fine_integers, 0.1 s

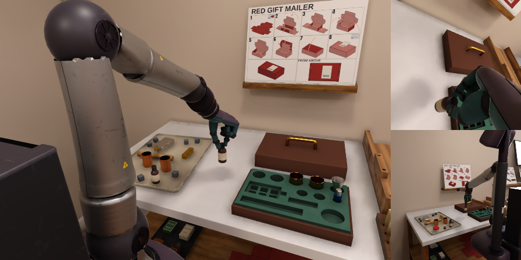R 502 -53 153, 0 1 -100, 85 -52 -1, 5, tips 15 32 124, 16 59 125, 7 45 63, -10 43 56, -22 42 51. Base. Camera -203 -313 521, 82 42 -39, 42 -90 -7
50159,-5252,15293,-27289,-15357,-13,537,1492,3180,12434,1604,5920,12548,674,4514,6271,-1005,4298,5589,-2197,4181,5057,0,0,0

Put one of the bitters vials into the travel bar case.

49467,-12790,15547,-27336,-15362,-8,0,1595,4300,12100,1771,4796,12150,672,4515,6255,-1016,4326,5576,-2160,4184,5045,-12,-7,3
